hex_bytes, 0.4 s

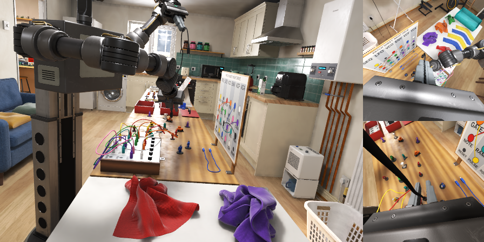R -14 216 1143, 17 67 72, 97 0 -23, 14. L -12 -139 1114, 42 71 -57, -81 0 -59, 2. Base. Camera 1215, 2 23 97, 100 -10 0

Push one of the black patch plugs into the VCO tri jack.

7697FC86B809524803DF8800800800800800800FF1800800800
